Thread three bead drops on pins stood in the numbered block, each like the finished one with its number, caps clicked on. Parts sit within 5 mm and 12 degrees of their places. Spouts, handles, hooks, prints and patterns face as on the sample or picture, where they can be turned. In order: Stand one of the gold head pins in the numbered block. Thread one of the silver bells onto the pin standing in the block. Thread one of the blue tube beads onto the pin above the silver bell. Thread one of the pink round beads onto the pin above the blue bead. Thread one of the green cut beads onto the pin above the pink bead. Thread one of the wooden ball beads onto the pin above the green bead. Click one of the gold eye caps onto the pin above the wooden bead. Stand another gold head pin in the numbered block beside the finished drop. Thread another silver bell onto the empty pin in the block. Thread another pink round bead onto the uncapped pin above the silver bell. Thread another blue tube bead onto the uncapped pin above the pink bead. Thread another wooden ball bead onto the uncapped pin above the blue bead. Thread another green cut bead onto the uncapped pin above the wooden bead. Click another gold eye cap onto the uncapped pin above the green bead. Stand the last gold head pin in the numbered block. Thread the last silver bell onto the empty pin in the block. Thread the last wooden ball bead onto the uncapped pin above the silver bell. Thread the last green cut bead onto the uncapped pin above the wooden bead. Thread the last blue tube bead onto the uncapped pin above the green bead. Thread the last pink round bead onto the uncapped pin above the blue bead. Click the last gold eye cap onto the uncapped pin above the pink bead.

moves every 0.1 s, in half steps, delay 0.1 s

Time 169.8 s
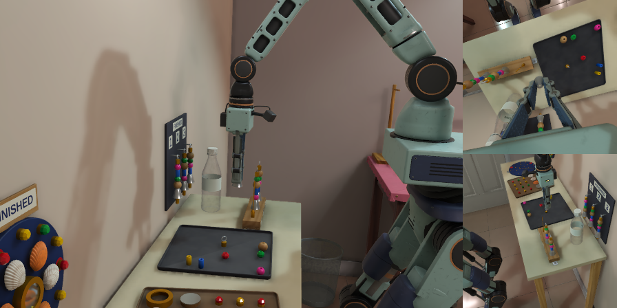C514 R504583542499600499484499401019e562445540

R528484535
R511494516
hold
hold
hold
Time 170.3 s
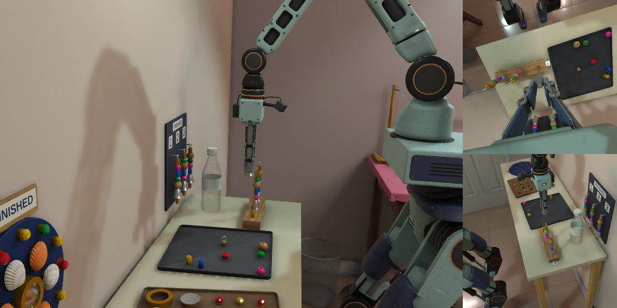C514 R509580549500600499485499401019e565443541

R505500499
R510502499
R514504497
R516506496
R515510498
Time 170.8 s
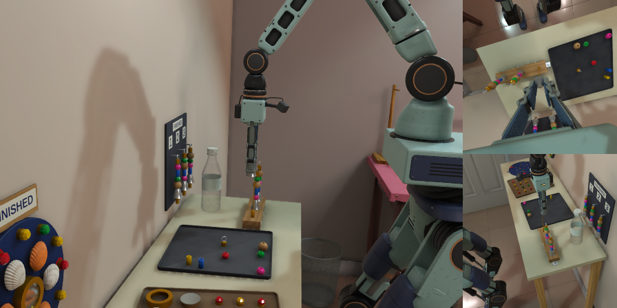C514 R511581549500600500485500401019e566443541

R510514499
R504518500
R500520500
R500526500
R500534500
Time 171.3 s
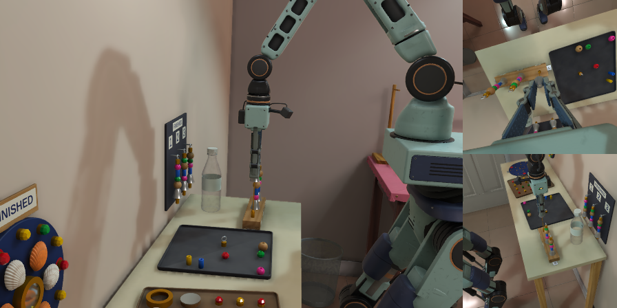C514 R513585548500600499485499401019e564444541

R500540500
R500544500
R500556500
R500568500
R500570500
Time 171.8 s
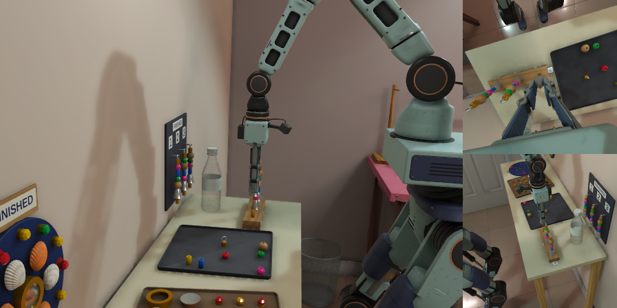C514 R513599548500600499485499401019e554453544

R500564500
R502544501
R503526499500502500512
R501510498
hold
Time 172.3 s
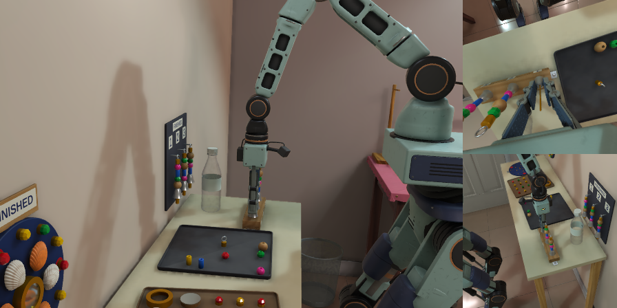C514 R513611548500600500485500401020e547460544

hold
hold
hold
R515496498
R530490492500498500500
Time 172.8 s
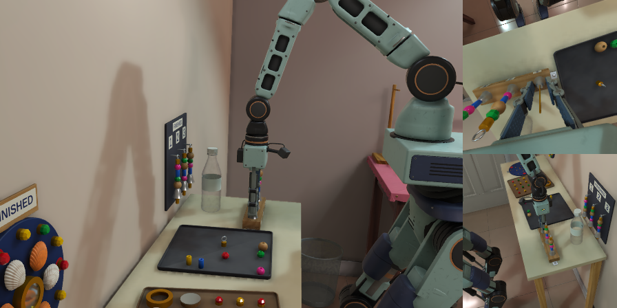C514 R513612548500600500484500401031e547460544

R540478480502492501500
R540468464500484500503
R526460445500474500500
R507458430500466500500
R495464418501462498500
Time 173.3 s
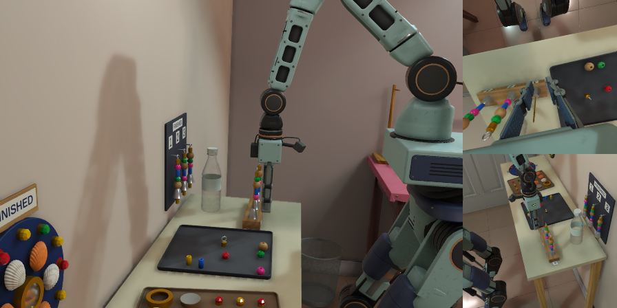C514 R522605541499600500496500400034e553452539

R489478417501460498500
R487498416498462499500
R486516415498462499500
R488532418500462500500
R490540427500466500500
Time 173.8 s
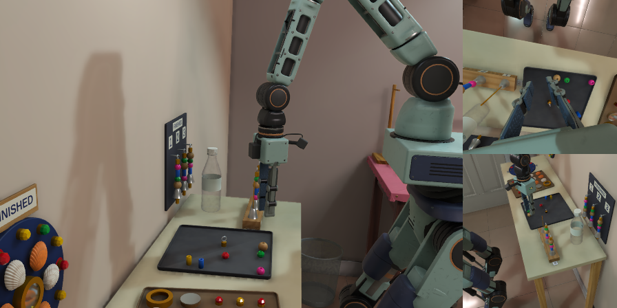C514 R519601518500600500532500405034e553450526

R495540450498478499500
R495532474
R497518489499498502500
hold
R502500501
